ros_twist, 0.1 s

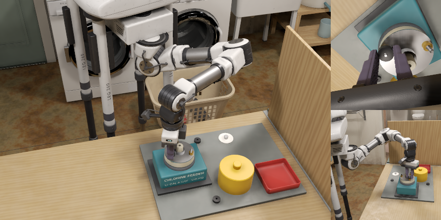R 640 -170 148, 0 -1 -100, -76 66 -1, 25. Base. Camera 1411 -679 1110, -64 41 -65, 54 84 0

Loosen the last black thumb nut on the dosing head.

twist: {linear: {x: -0.001, y: 0.003, z: 0.011}, angular: {x: 0.01, y: 0.00, z: 2.05}}
gripper: {position: 0.010}
cmd_vel: {linear: {x: 0.000, y: 0.000}, angular: {z: 0.00}}
